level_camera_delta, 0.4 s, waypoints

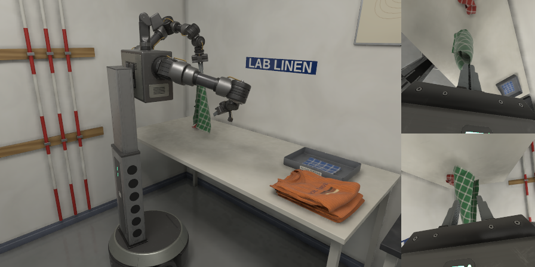R 117 460 1764, -40 52 76, -83 14 -53, 39. L 7 219 1989, 12 99 7, 99 -11 -5, 2. Base. Camera 736, 0 32 95, 100 -1 0

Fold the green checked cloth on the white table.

R491500506502504501500 L500500502503501501498 B500500500
